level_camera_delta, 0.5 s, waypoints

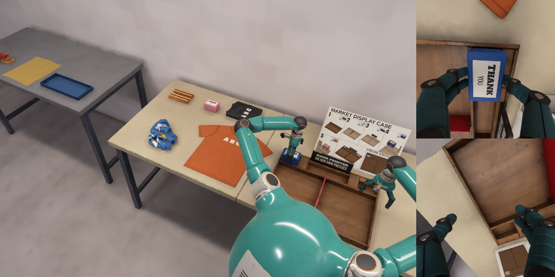R 760 1206 810, 0 100 -1, -63 1 78, 105, tips 0 -62 146, 12 60 147, -12 61 146. L 457 1289 1158, 0 100 0, 48 0 87, 55, tips 0 36 145, 12 -36 146, -12 -36 146. Base. Camera 2176, -1 71 71, 100 1 0

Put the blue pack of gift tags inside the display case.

R501500501500500500501t500500500i500500500m500500500 L500520500500501500485t500489498i500509499m500509499 B500500500
